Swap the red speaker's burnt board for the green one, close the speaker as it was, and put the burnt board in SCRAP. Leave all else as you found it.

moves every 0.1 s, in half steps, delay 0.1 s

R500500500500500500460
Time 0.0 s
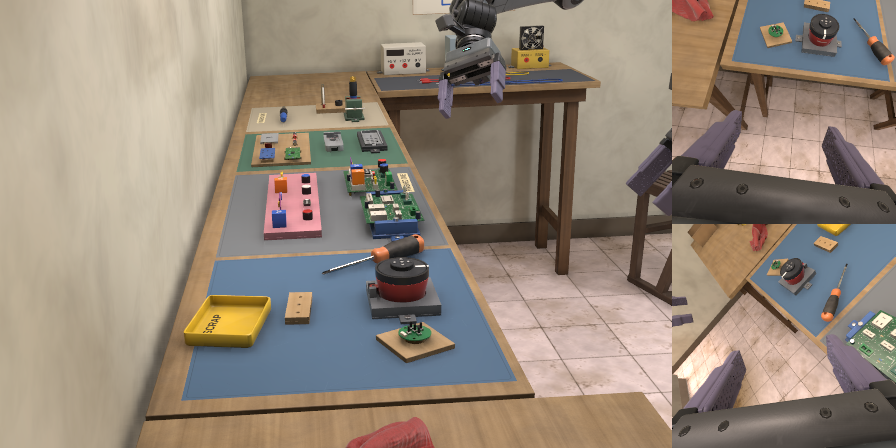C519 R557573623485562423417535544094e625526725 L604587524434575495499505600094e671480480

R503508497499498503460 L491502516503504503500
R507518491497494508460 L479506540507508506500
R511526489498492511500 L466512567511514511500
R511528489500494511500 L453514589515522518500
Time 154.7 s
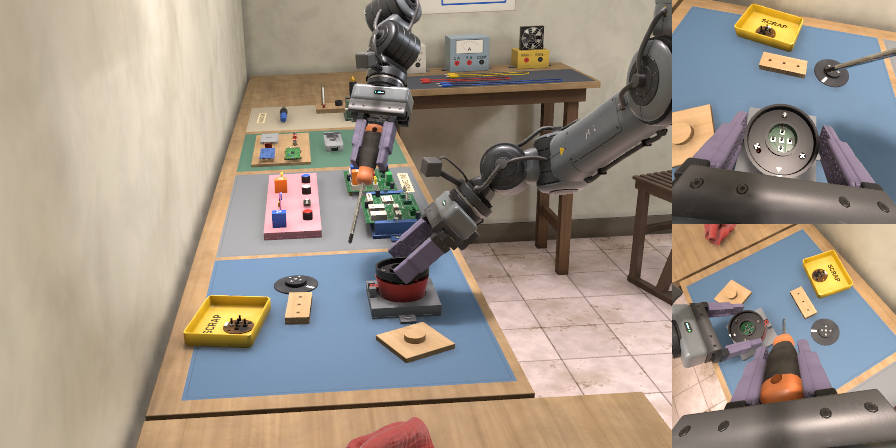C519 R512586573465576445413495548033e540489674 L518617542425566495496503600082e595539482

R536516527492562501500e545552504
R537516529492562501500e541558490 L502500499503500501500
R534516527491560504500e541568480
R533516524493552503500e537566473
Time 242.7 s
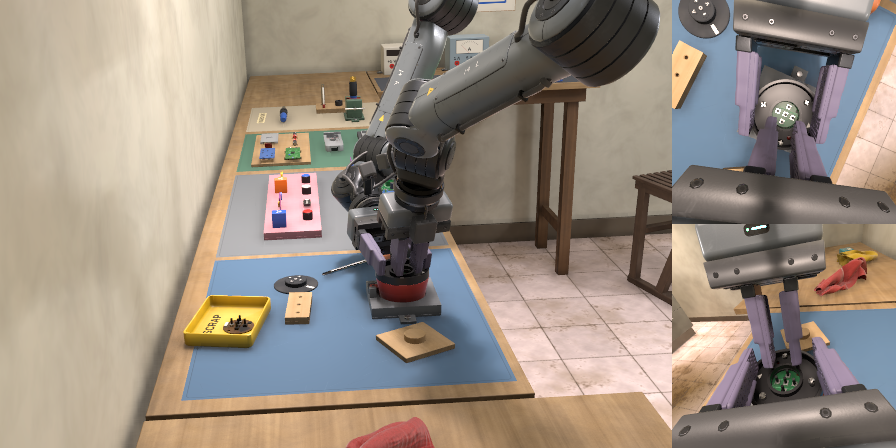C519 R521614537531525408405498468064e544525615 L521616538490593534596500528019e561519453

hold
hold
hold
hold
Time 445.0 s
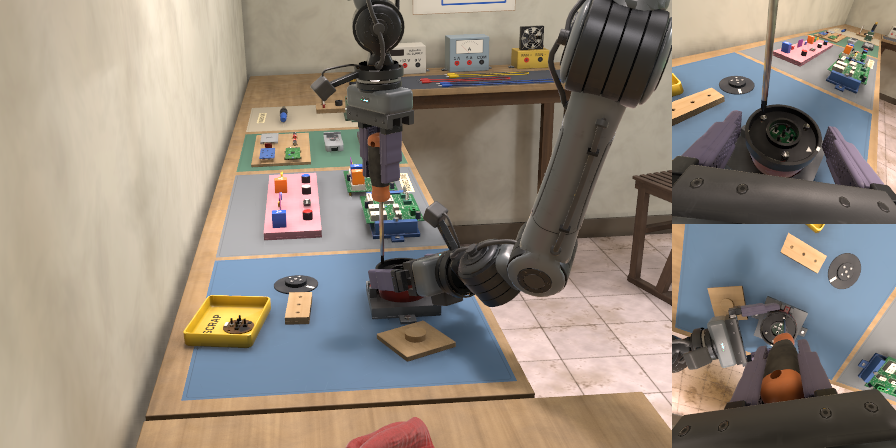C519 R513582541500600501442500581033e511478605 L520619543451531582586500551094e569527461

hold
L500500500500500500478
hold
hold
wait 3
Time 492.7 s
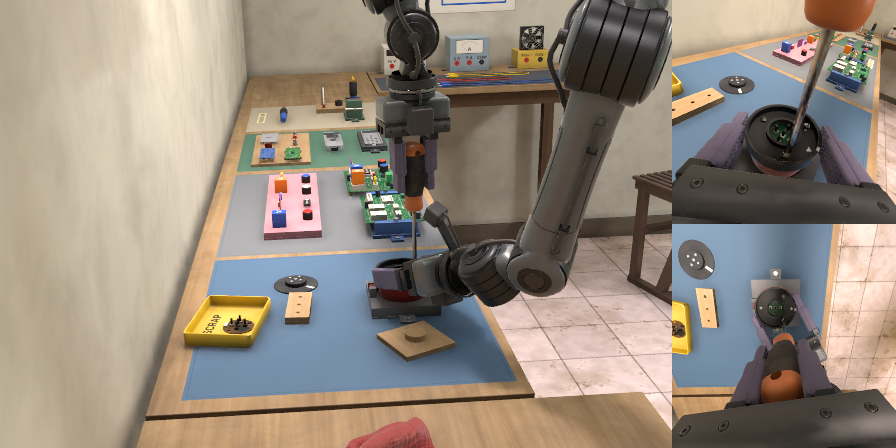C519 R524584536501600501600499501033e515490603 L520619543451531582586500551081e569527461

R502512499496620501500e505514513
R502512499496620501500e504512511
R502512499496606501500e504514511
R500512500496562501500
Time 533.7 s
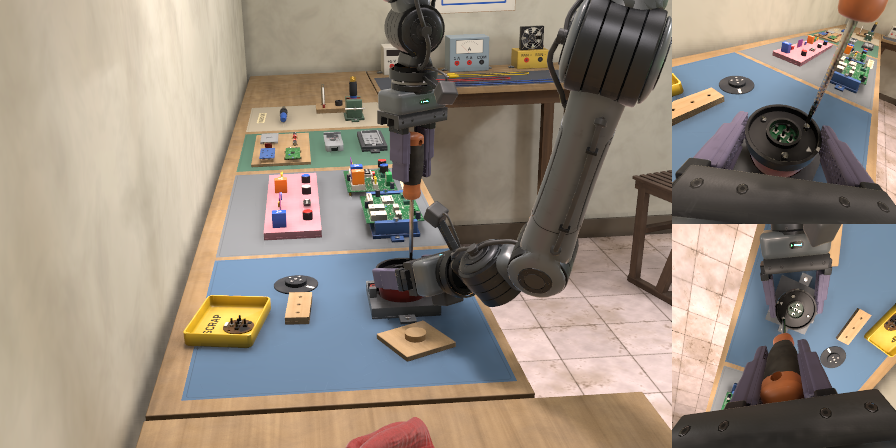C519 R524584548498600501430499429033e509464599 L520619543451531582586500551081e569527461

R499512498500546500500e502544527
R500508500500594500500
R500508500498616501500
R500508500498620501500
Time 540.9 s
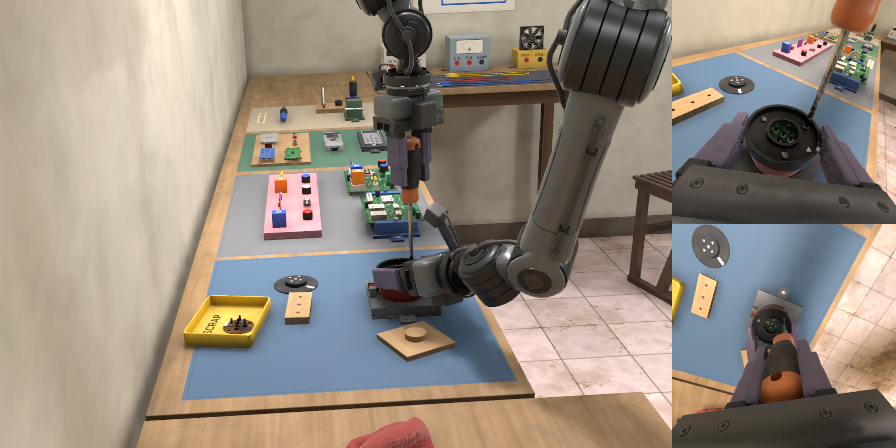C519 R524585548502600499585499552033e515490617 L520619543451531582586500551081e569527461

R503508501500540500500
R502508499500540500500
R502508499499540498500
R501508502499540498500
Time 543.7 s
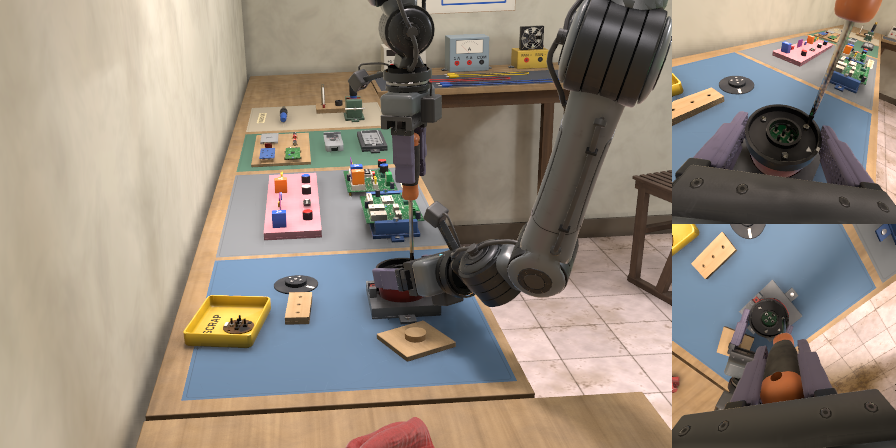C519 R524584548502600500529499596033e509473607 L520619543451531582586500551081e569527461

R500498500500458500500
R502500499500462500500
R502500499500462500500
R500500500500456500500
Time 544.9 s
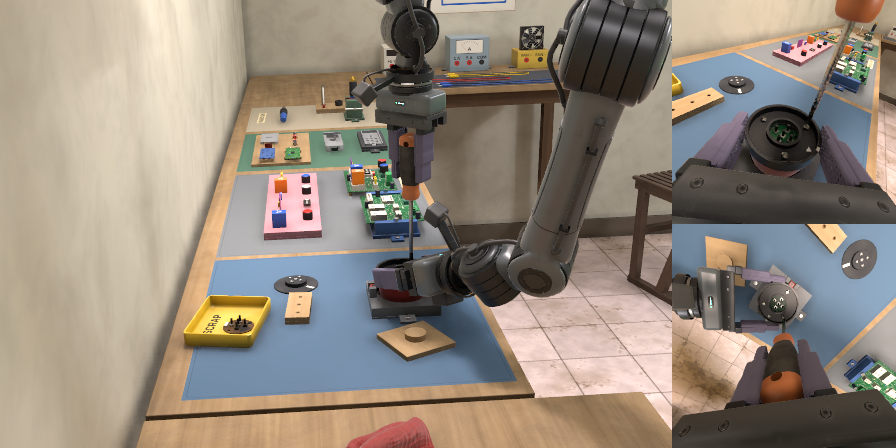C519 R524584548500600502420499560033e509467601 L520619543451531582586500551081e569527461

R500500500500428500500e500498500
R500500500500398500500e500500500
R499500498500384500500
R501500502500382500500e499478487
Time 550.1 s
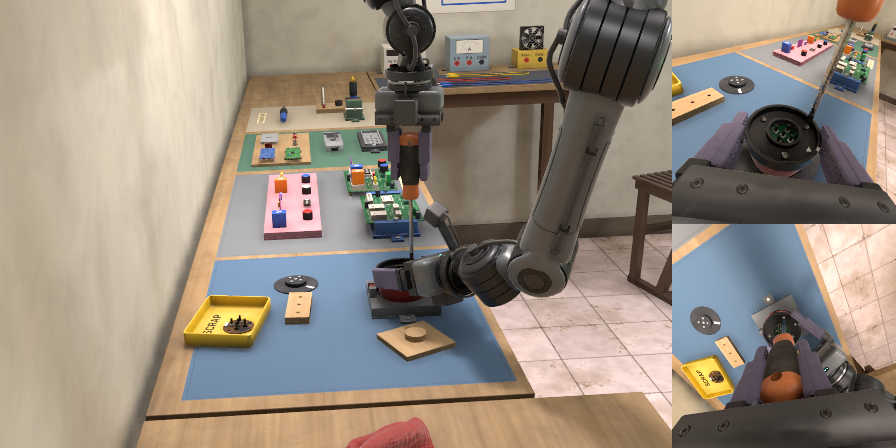C519 R524584548501600498600499509033e512483615 L520619543451531582586500551081e569527461

R499500498500382500500
R500500500500382500500
R500500500500382500500
R500498500500382500500e492460469
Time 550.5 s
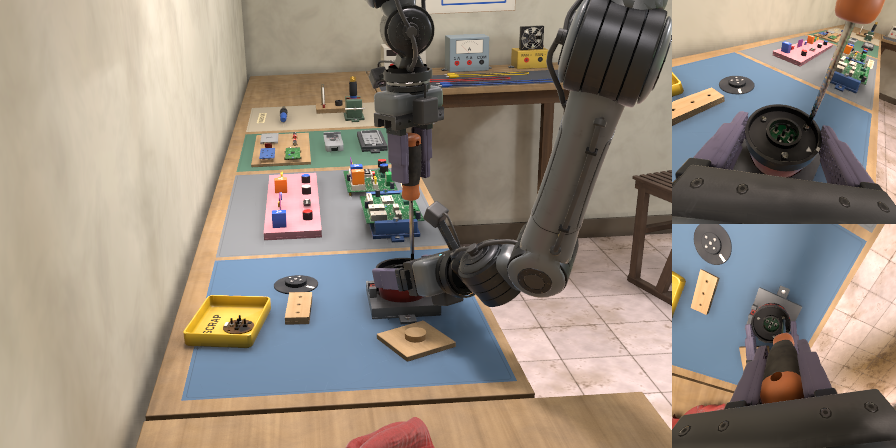C519 R524584548502600499555499583033e510477610 L520619543451531582586500551081e569527461

R500498500500382500500
R502500499500382500500
R502500499500382500500
R500500500500382500500e499480481
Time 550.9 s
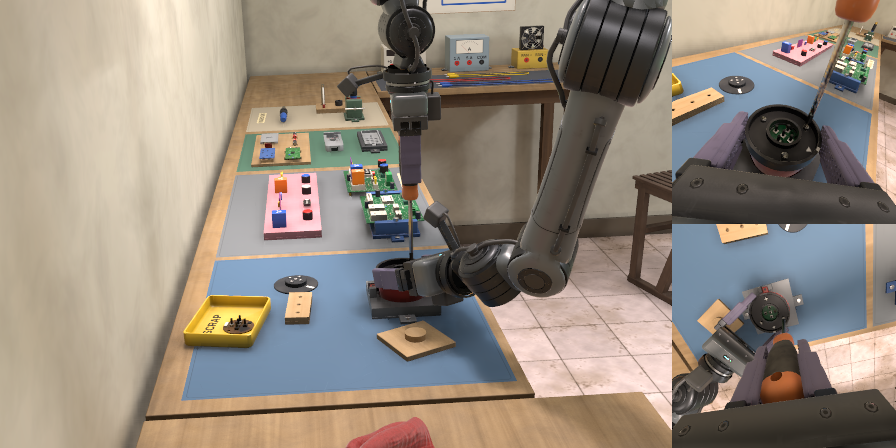C519 R524584548502600502469499595033e509468603 L520619543451531582586500551081e569527461

R500500500498382501500e500492494
R501500502500382500500e500498496
R502498499500382500500e500502500
R502500499500388500500
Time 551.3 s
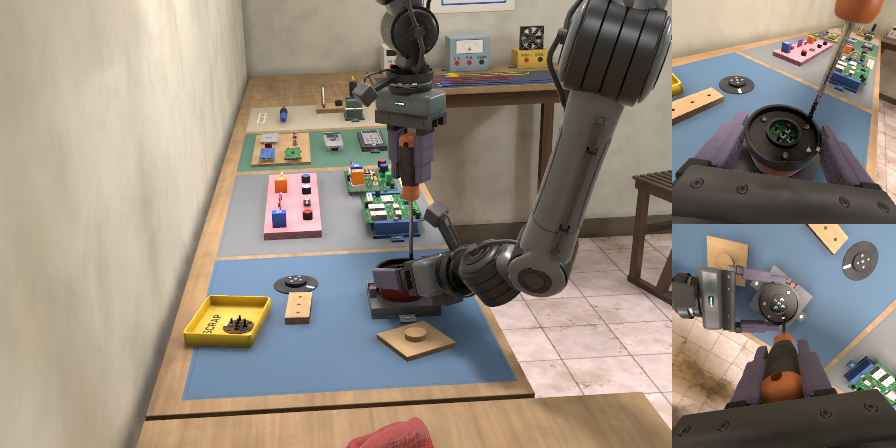C519 R524584548500600502411499546033e509468601 L520619543451531582586500551081e569527461

R500500500500414500500
R498498501500444500500
R500498500500460500500e500498500
R502500499500462500500e500512511
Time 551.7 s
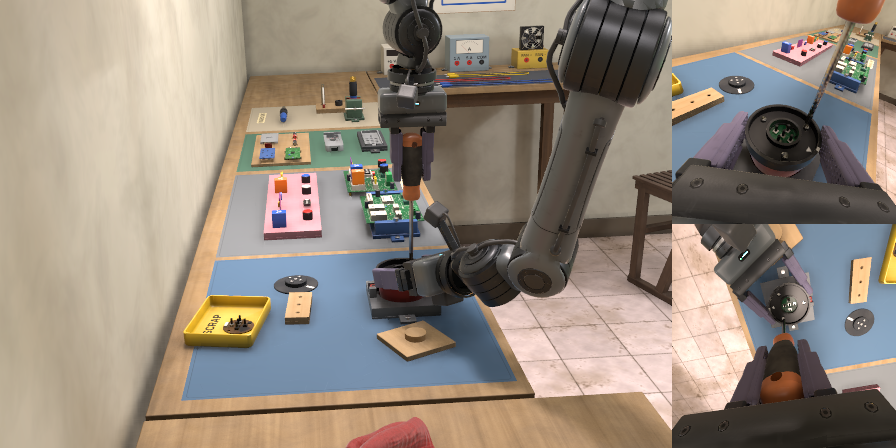C519 R524584548499600502401499490033e509465599 L520619543451531582586500551081e569527461

R500502500500462500500
R498500501500462500500
R500498500500462500500
R500500500500462500500
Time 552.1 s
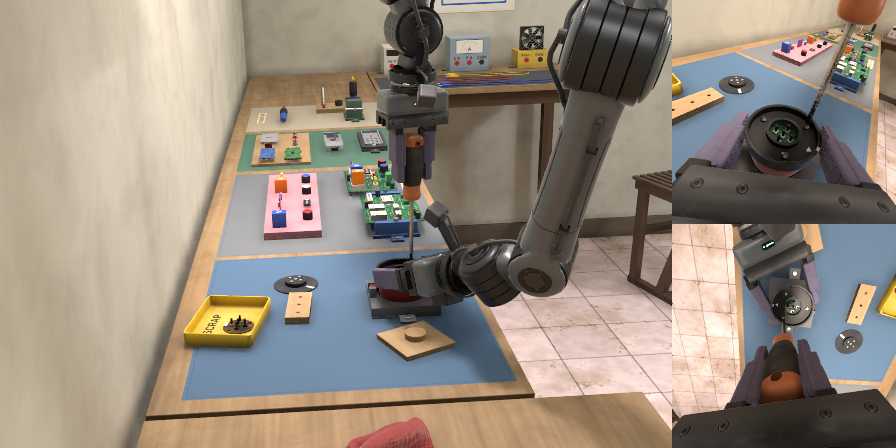C519 R524584548498600502409499458033e509464599 L520619543451531582586500551081e569527462

R500500500500462500500
R500498500500462500500e499496503
R500500500500462500500e498508511
R500502500500464500500
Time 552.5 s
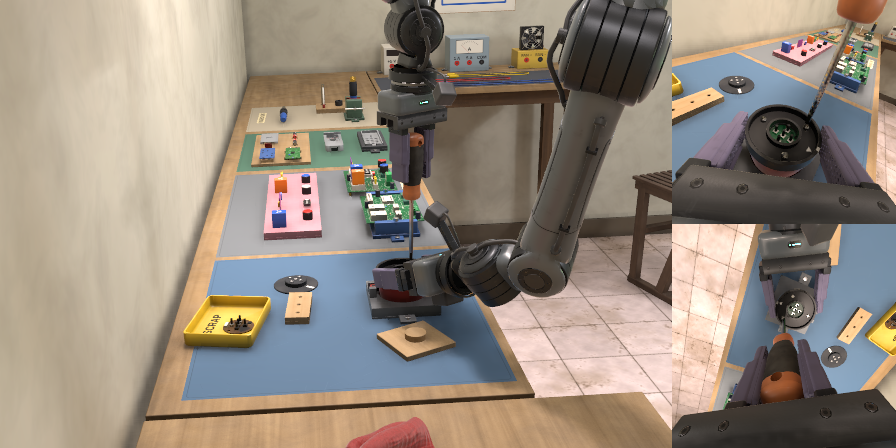C519 R524584548498600501426499433033e509464599 L520619543451531582586500551081e569527461

R499502498500476500500e500504504
R499504498
R500506500
R502506499
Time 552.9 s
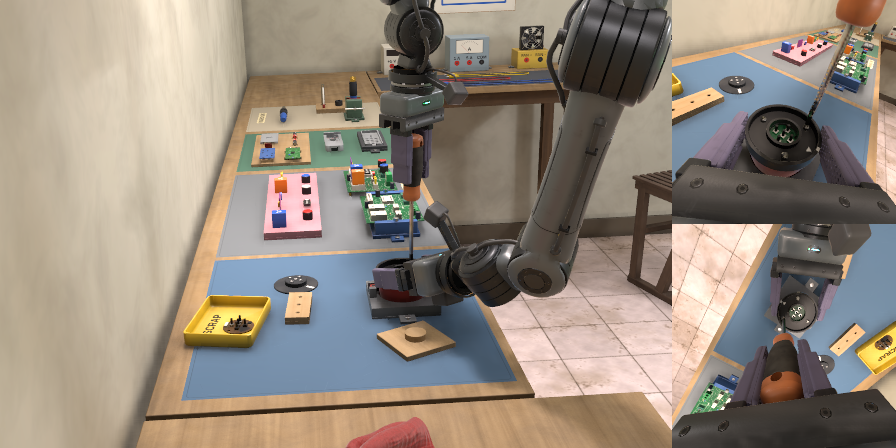C519 R524585548498600501433499426033e509465599 L520619543451531582586500551081e569527461

R502508499
R500508500500502500500e501518508
R500506500500540500500e501538525
R500508500498588501500
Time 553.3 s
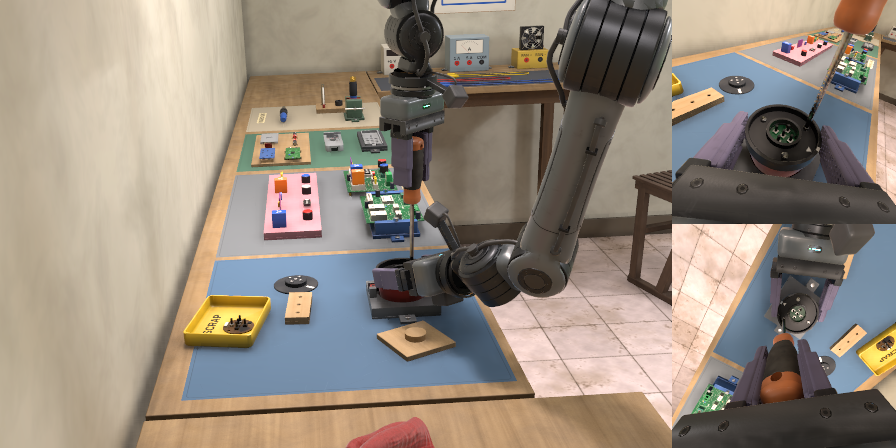C519 R524586548498600501430499429033e509468601 L520619543451531582586500551081e569527461

R500508500498612501500
R500508500498618501500
R500508500500620500500
R500508500500620500500
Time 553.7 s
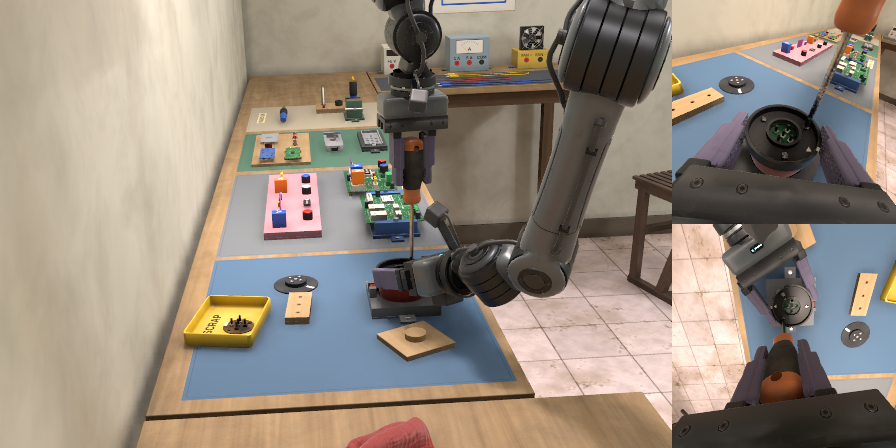C519 R525586548499600502400499503033e510478607 L520619543451531582586500551081e569527461

R500508500498622501500e510534520
R500508500498622501500e509530518
R500508500500620500500e512536519
R500506500500620500500e513538523
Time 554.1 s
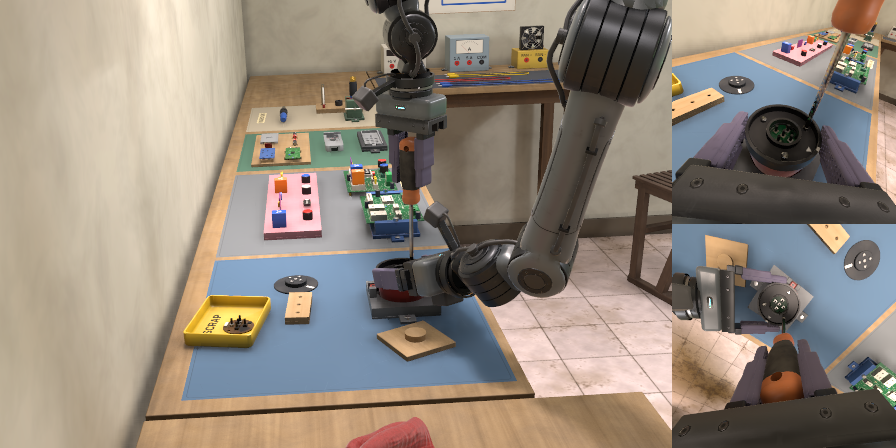C519 R524586548501600502440499580033e512484611 L520619543451531582586500551081e569527461

R501506502498620501500
R501508502500620500500e512528521
R500508500500620500500e507514512
R500506500500620500500e507516512
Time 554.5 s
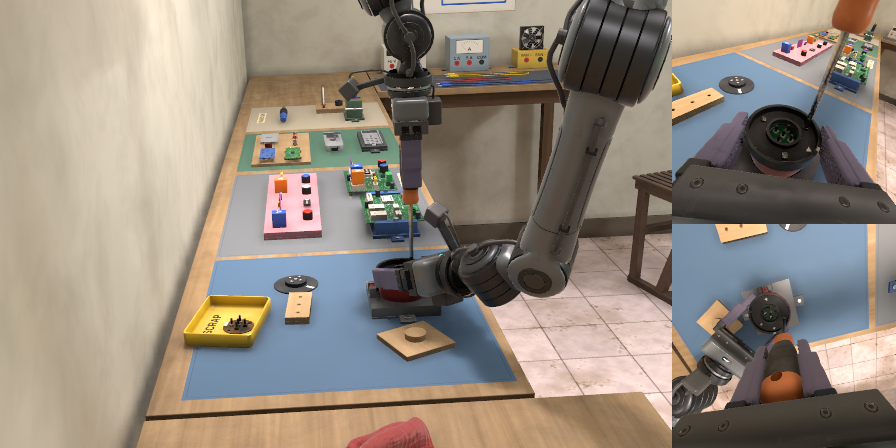C519 R524586548502600500525499597033e514490615 L520619543451531582586500551081e569527462

R501506502500620500500e504510511
R501506502500620500500e505510513
R501506502499620498500e502506510
R501506502500620500500
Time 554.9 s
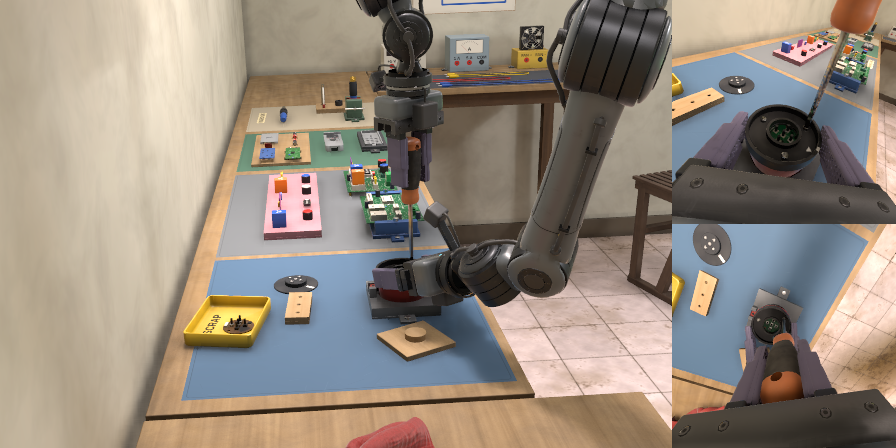C519 R524586548501600498595499531033e515491617 L520619543451531582586500551081e569527461

R503506501500620500500e511520511
R503506501500620500500e507510506
R501506502499620498500e504508505
R501506502497616499500e501502502
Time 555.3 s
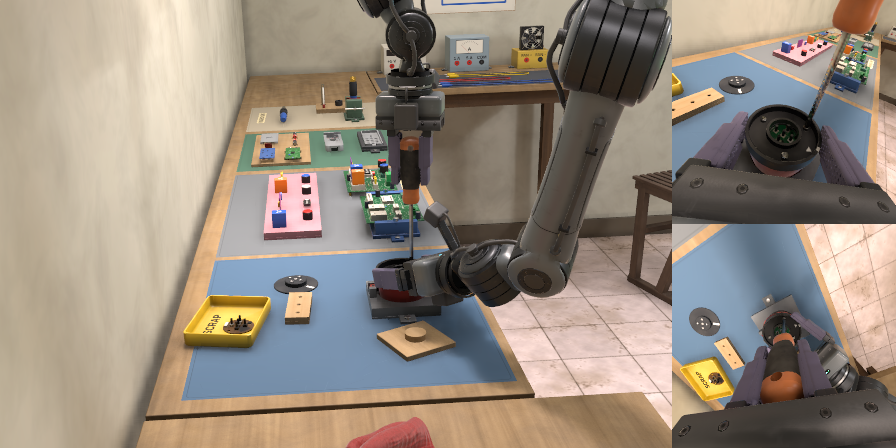C519 R524586548499600498589500455033e516494618 L520619543451531582586500551081e569527461

R503500501498580501500
R502492499e493486498
R499488498499468498500e487472494
R499492498499414498500e484464491
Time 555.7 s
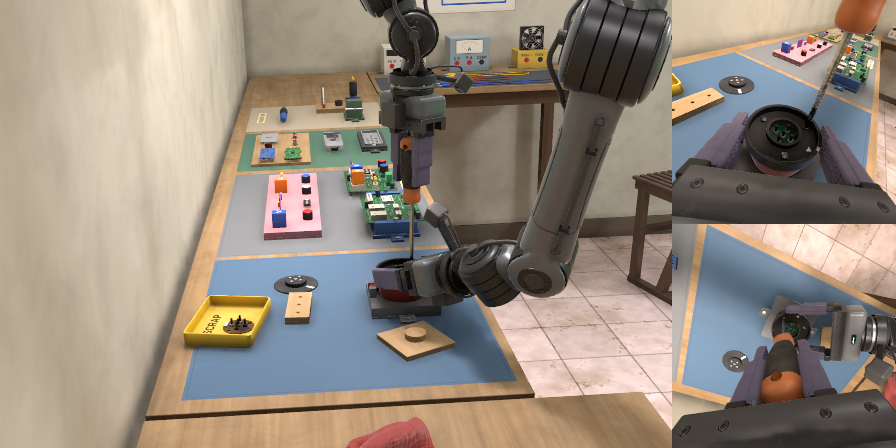C519 R524585548498600498563499422033e515491618 L520619543451531582586500551081e569527461

R500498500500388500500
R500498500501382502500
R500498500500382500500
R501500497500382500500e487462477
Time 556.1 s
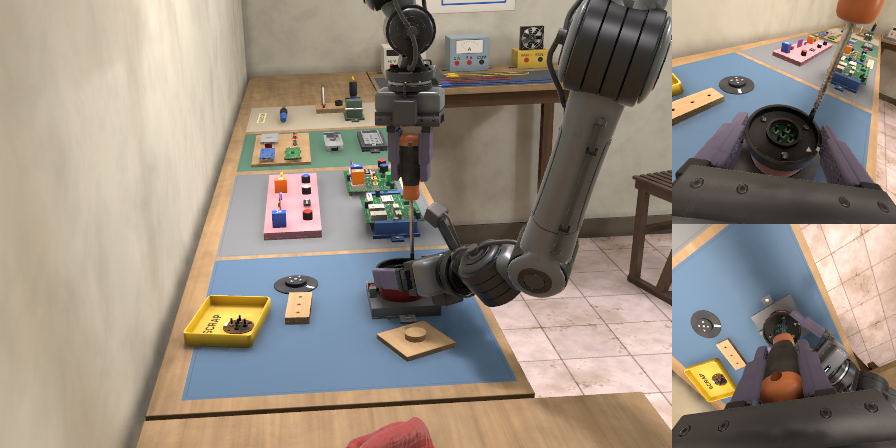C519 R524584548500600497600499494033e512484615 L520619543451531582586500551081e569527461

R499500498500382500500
R500498500500382500500
R500500500500382500500e491460471
R502500499500382500500
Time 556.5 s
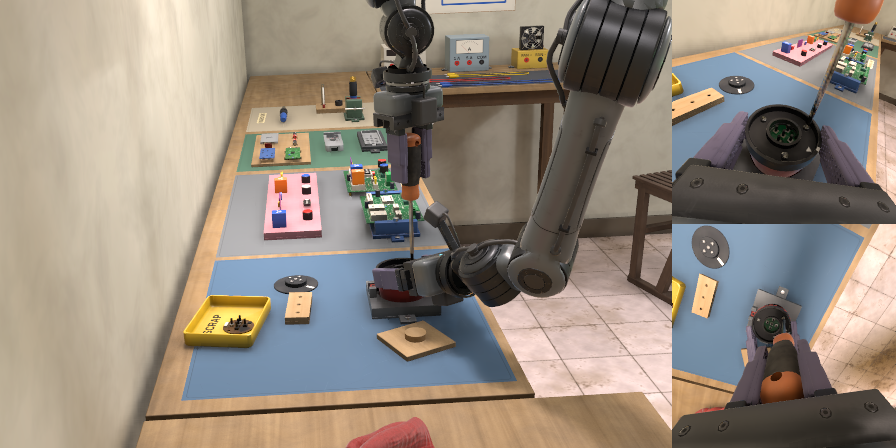C519 R524584548502600499567499574033e510475609 L520619543451531582586500551081e569527461

R500500500500382500500
R500500500500382500500e496460467
R500498500498382501500e499476475
R500498500498382501500e500490485
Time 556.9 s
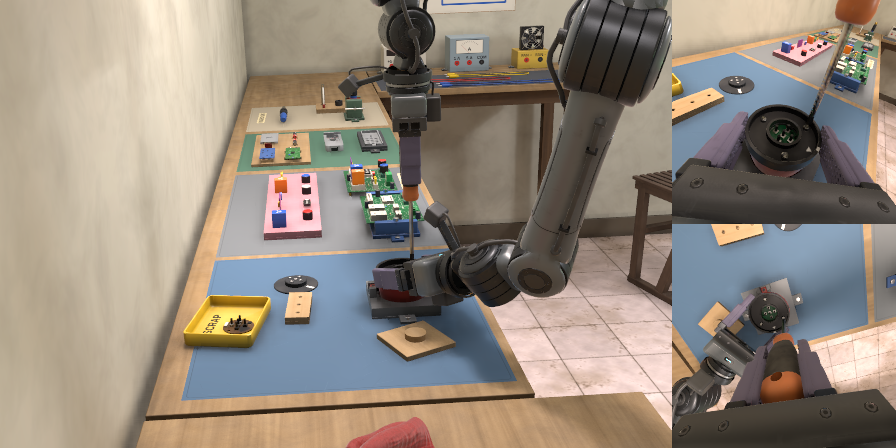C519 R524584548502600501484499599033e509468603 L520619543451531582586500551081e569527461

R503500501500382500500e501496491
R502500499500382500500e501504497
R502500499500382500500e500502500
R500500500500384500500e500492494
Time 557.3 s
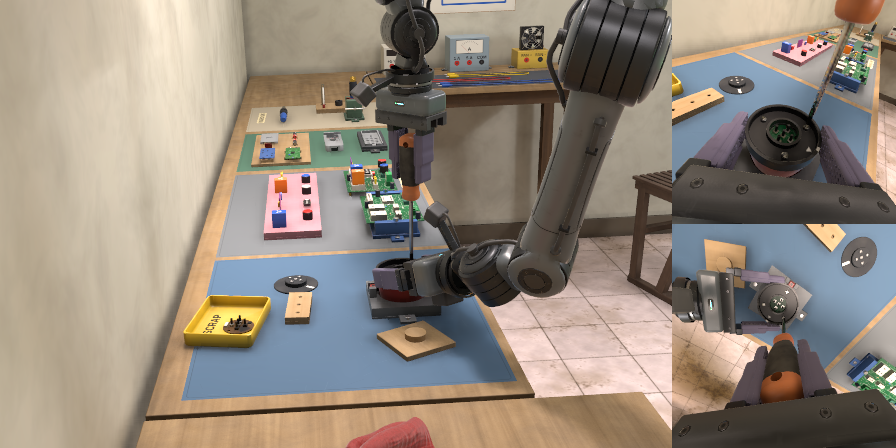C519 R525584548500600502408499540033e509468602 L520619543451531582586500551081e569527461

R498498501500408500500
R500500500500440500500
R500500500500458500500
R500500500500462500500e500504504
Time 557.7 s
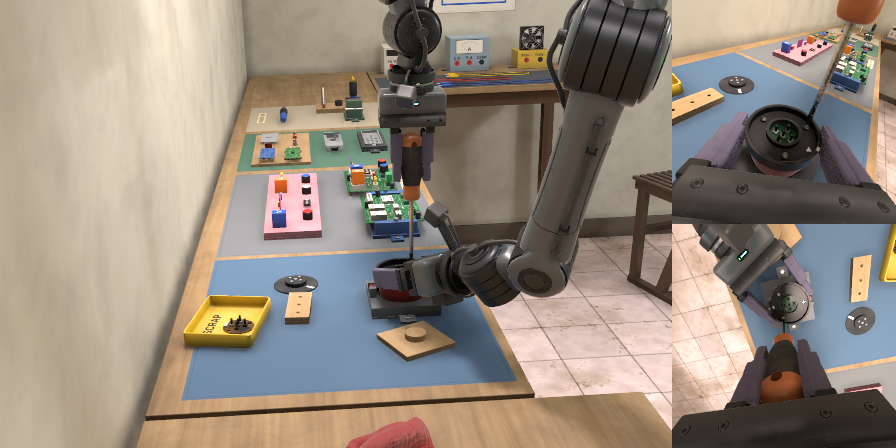C519 R524584548499600502401499487033e509464599 L520619543451531582586500551081e569527461

R500500500500462500500e500512511
R502500499500462500500
R499498498500462500500
R500500500500462500500
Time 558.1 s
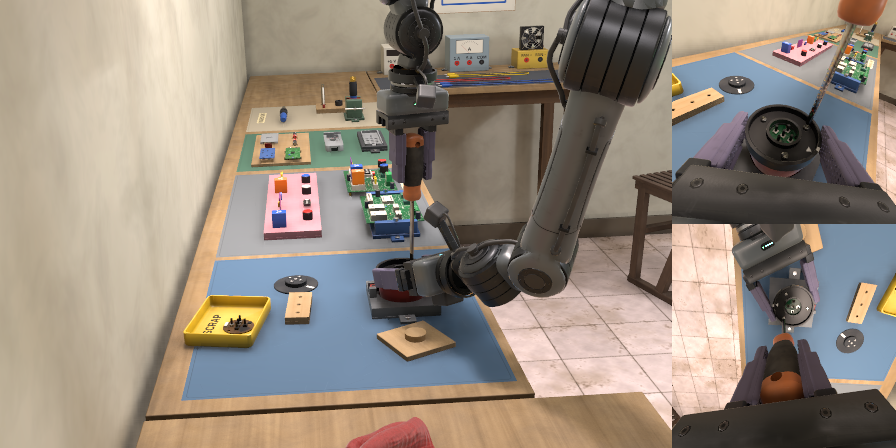C519 R524584548498600502409499459033e509465599 L520619543451531582586500551081e569527462

R500500500500462500500
R500500500500462500500
R500498500500462500500e498502507
R501498502500462500500
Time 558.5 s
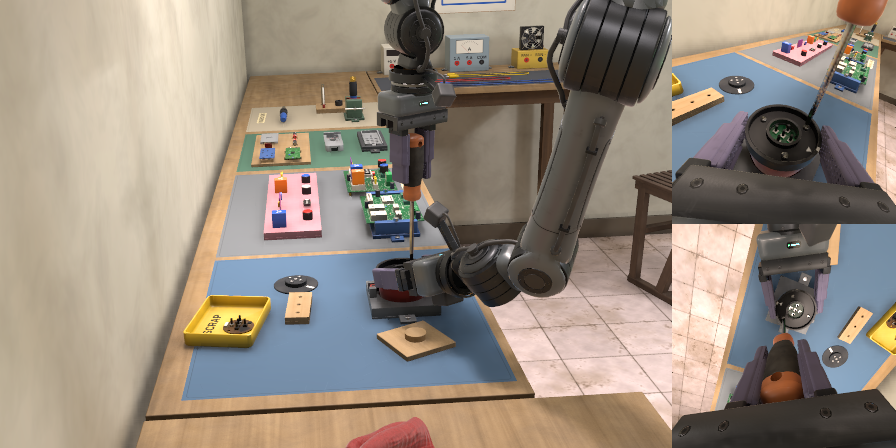C519 R524584548498600501422499437033e509463598 L520619543451531582586500551081e569527461

R500500500500474500500
R499500498500488500500
hold
hold
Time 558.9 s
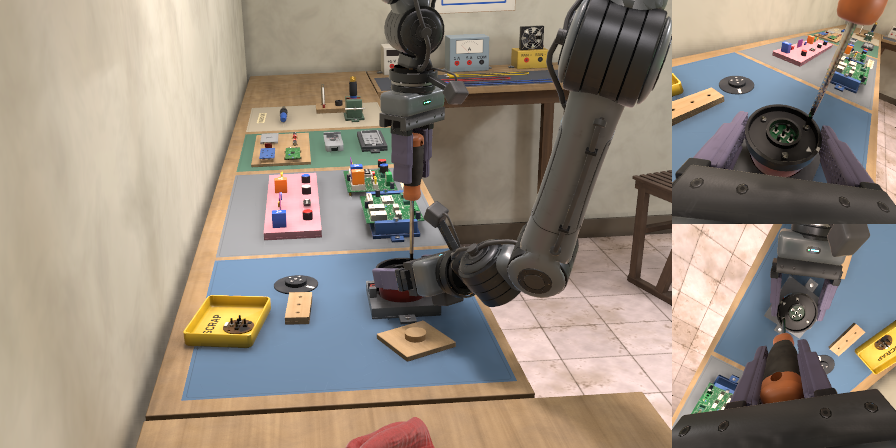C519 R524584548498600501434499425033e509463598 L520619543451531582586500551081e569527461

Re499508509
R499510498
R499518498500508500500e501532514
R501514497498546501500e502546527
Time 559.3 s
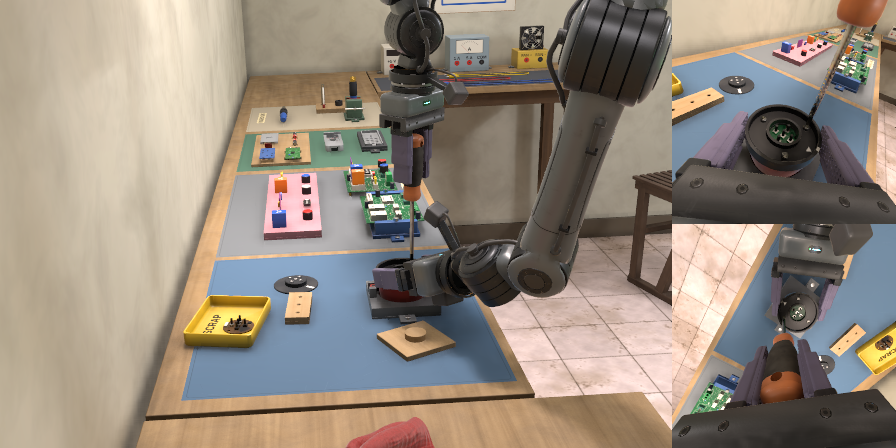C519 R524586548498600501433500426033e509466600 L520619543451531582586500551081e569527461

R500508500498588501500
R500508500498608501500
R500508500498612501500
R500508500498612501500
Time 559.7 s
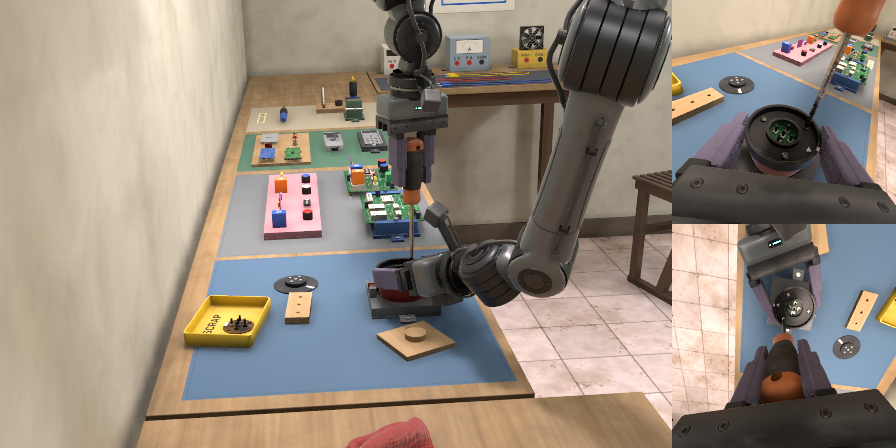C519 R524586548499600502402499481033e510475606 L520619543451531582586499551081e569527461

R499508498498614501500
R499508498500614500500e510536520
R500508500498612501500e508528516
R500508500498612501500e510530520
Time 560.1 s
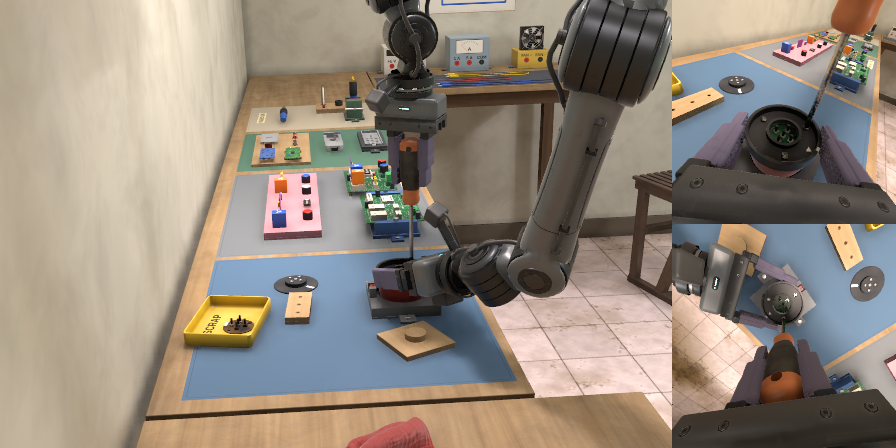C519 R524586548501600503420499560033e512482610 L520619543451531582586499551081e569527461

R500508500500612500500e512536521
R500508500500612500500e514538520
R500508500501608502500e514536520
R500508500500582500500e513528516
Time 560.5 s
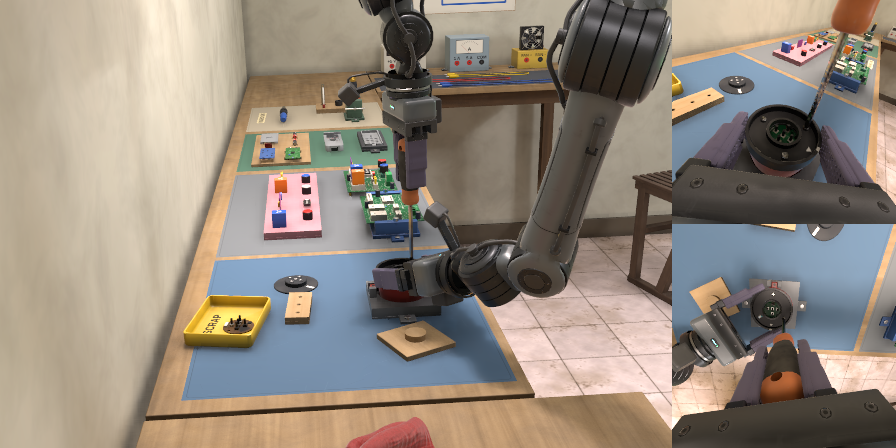C519 R524586548502600501491499600033e514489614 L520619543451531582586499551081e569527461

R500508500500554500500e508516510
R501508502498542501500e502504506
R501508502498538501500e500504506
R500508500500538500500e502506506
